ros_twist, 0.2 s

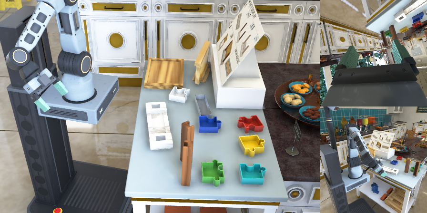R 134 -330 1115, 65 -7 -76, 28 95 15, 87. Base. Camera 794 -1372 1909, -20 79 -58, 97 25 0

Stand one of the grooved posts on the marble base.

twist: {linear: {x: 0.091, y: -0.033, z: -0.039}, angular: {x: -0.30, y: 0.42, z: 0.79}}
gripper: {position: 0.087}
cmd_vel: {linear: {x: 0.000, y: 0.000}, angular: {z: 0.00}}
